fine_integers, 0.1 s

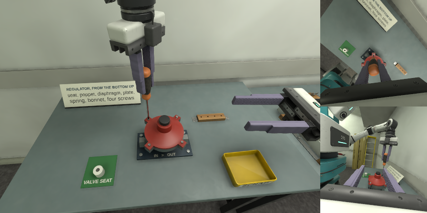R 374 -201 240, 0 100 0, 100 0 0, 70. L 467 41 247, 0 -1 -100, 84 -54 0, 29. Base. Head 0 46. Camera 150 0 489, 70 0 -72, 0 -100 0
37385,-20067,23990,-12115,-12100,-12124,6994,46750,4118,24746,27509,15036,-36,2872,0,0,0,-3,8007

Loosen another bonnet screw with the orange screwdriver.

37439,-20081,23952,-12111,-12089,-12141,6994,46747,4015,25146,26047,17443,-24,8,-6,0,0,-28,7999
